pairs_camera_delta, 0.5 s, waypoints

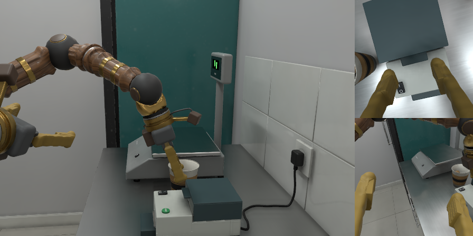R -245 13 570, 11 -4 99, 89 44 -9, 100. L 1 125 766, 34 91 26, 11 23 -97, 48. Camera 1376, 1 -97 -24

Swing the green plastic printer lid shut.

R: position x=+0 y=+0 z=+0 rotation rx=+0.0 ry=+0.1 rz=+0.0 | L: position x=-61 y=-75 z=-25 rotation rx=-0.1 ry=-0.3 rz=+0.2 grip=+51
